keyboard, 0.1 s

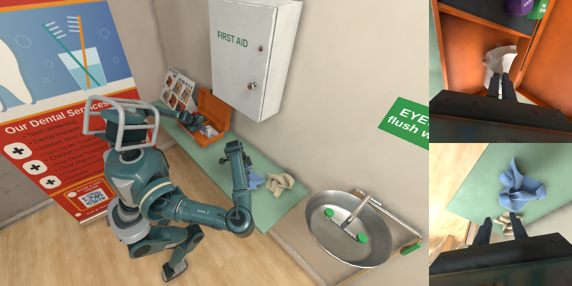R 131 786 597, 34 94 4, -11 0 99, 39. L -102 864 1056, 51 77 37, 62 -64 46, 8. Base. Camera 935, -3 69 73, 100 4 0

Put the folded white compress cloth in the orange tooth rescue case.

L> a3 f4 s2 x4
